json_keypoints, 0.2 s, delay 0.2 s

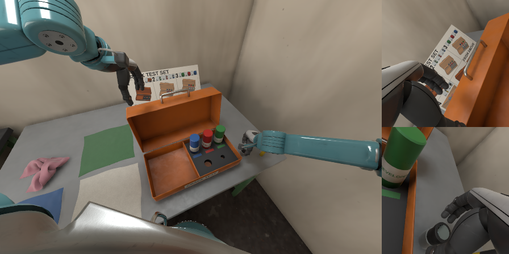R 518 -155 879, 0 0 -100, 100 5 0, 56, tips 15 12 124, 21 82 126, 4 83 125. L 423 278 1172, 0 0 -100, -99 -14 0, 66, tips 15 -6 124, 21 -87 126, 4 -87 125. Base. Head 14 49. Camera 129 19 1406, 64 16 -75, 25 -97 0
{"right": {"points": [518.0, -154.2, 998.8, 479.9, -156.7, 878.9, 555.5, -152.7, 878.7], "thumb": [15.2, 11.6, 124.5], "index": [20.9, 82.0, 125.6], "middle": [3.9, 82.8, 125.2]}, "left": {"points": [423.0, 278.0, 1292.0, 380.6, 271.4, 1171.9, 466.0, 283.8, 1172.1], "thumb": [15.4, -6.0, 124.2], "index": [21.3, -87.2, 125.7], "middle": [3.8, -87.5, 125.5]}, "base": [0.0, 0.0, 0.000], "head": [0.250, 0.848]}

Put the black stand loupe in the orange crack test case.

{"right": {"points": [517.3, -154.3, 985.6, 479.3, -156.5, 865.6, 555.0, -152.6, 865.6], "thumb": [15.4, 11.8, 124.5], "index": [20.8, 82.2, 125.6], "middle": [3.9, 82.4, 124.5]}, "left": {"points": [423.1, 278.0, 1292.0, 380.6, 271.3, 1171.9, 466.4, 283.8, 1172.1], "thumb": [15.4, -5.8, 124.2], "index": [21.3, -87.4, 125.7], "middle": [3.8, -88.0, 125.5]}, "base": [0.1, -0.2, 0.000]}
